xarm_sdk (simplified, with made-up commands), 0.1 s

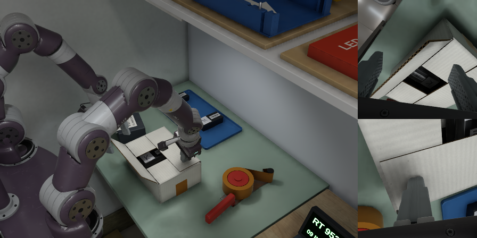R 500 -114 118, 12 28 -95, 13 95 29, 0. L 354 68 174, 8 -22 -97, 93 37 -1, 94. Base. Camera -114 -816 1027, 51 60 -62, 74 -67 -4
right.set_servo_cartesian([500.0, -114.4, 117.7, 162.9, 4.8, 170.9])
right.set_gripper_position(0)
left.set_servo_cartesian([354.2, 67.7, 173.6, -179.7, 13.4, 111.9])
left.set_gripper_position(850)
base.move(0.0, 0.0, 0.0)

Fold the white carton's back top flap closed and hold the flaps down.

right.set_servo_cartesian([498.4, -113.6, 112.3, 162.9, 4.4, 171.1])
left.set_servo_cartesian([368.9, 65.6, 167.6, -179.7, 13.2, 112.0])
